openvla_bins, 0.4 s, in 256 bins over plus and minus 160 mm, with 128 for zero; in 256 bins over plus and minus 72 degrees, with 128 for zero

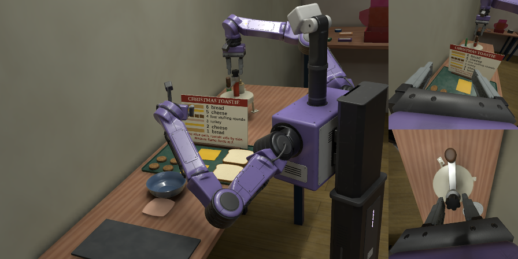R 186 -262 2048, 9 91 41, -95 -4 30, 42. L -60 -75 1601, 9 -16 98, 99 7 -8, 94. Base. Camera 844, -9 -91 -41

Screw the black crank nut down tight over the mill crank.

128 128 128 128 128 128 7 128 128 128 128 128 128 255 128 128 128
